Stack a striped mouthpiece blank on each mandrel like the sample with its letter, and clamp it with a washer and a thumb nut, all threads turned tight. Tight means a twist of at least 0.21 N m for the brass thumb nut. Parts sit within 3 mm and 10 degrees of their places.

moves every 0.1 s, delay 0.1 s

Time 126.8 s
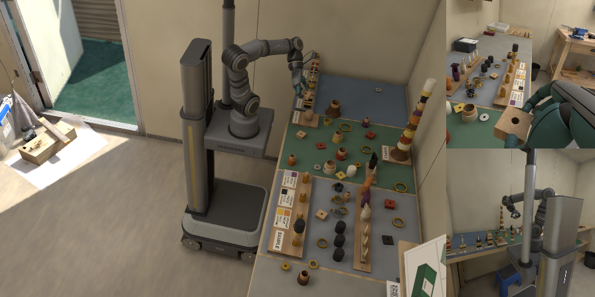C545 R587767602550583474450503413020t514516591i514560591m506537553e511717593

hold
hold
hold
hold
R501500498
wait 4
Rt499508497m500501499 B500503500
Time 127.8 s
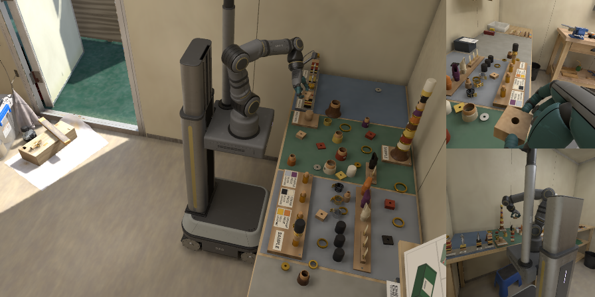C545 R587767602550583474450503413020t514516591i514560591m506537553e511717594

B500506500
B500506500
hold
hold
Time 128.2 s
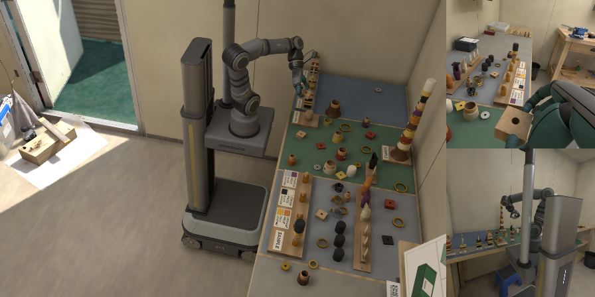C545 R588767604550583474450503413020t513517591i514560592m506538552e512717595

hold
hold
R509499506500498500500
R519498515500496500500
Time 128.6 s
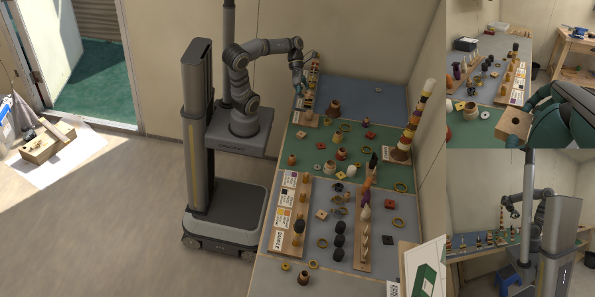C545 R588767603550583474450503413020t513517591i514560592m506538552e512717595

R532500528501493499500
R540503539501491499500
R542507548501490499500
R541510554500490500500
